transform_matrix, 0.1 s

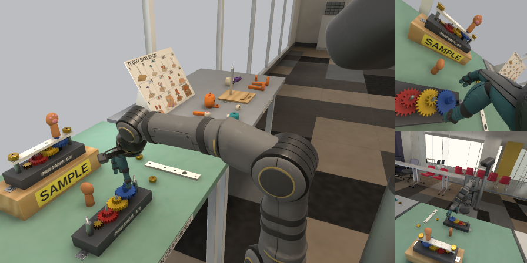R 475 -54 108, 0 3 -100, 83 -55 -2, 69, tips 13 -2 104, 20 80 105, 5 80 105. Base. Camera 39 429 548, 37 -82 -44, -91 -41 0
matrix: 0.553 0.833 -0.004 0.475 0.833 -0.553 0.025 -0.054 0.019 -0.017 -1.000 0.108; gripper: 0.069; thumb: 0.013 -0.002 0.104; index: 0.020 0.080 0.105; middle: 0.005 0.080 0.105
base: 0.000 0.000 0.000

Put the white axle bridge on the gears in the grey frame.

matrix: 0.570 0.821 0.014 0.474 0.821 -0.571 0.019 -0.058 0.023 0.001 -1.000 0.110; gripper: 0.062; thumb: 0.013 0.004 0.104; index: 0.020 0.074 0.105; middle: 0.005 0.074 0.105
